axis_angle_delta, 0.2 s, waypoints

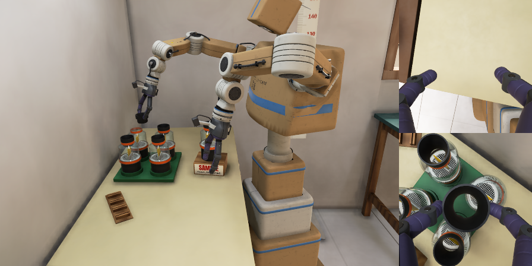R 583 -222 1018, 38 13 -92, 32 -95 -1, 51, tips 0 -34 146, 0 34 146. L 389 292 1001, 29 0 -96, 0 -100 0, 74, tips 0 45 146, 0 -45 147. Base. Camera 566 1092 1431, -17 -91 -37, -98 20 -4

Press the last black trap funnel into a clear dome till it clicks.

right position: 2.7 -3.0 -1.7; rotation: -0.05 -0.07 -1.00 4.8; gripper: 3.6; thumb: 0.0 2.8 -0.9; index: 0.0 -4.1 -1.6
left position: 0.0 0.0 0.0; gripper: 7.4; thumb: 0.0 0.0 0.0; index: 0.0 -0.1 0.0
base: 0.0 0.0 0.0
